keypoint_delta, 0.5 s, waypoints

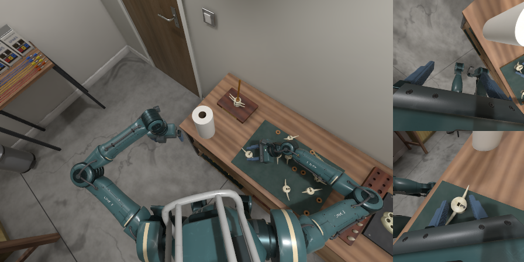R 138 996 253, -75 66 6, 8 0 100, 50. L -238 780 279, 0 100 0, 100 0 -3, 110. Base. Camera 1032, -13 92 37, 99 14 0

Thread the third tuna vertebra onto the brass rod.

R500495500501499519499499482 B500500500
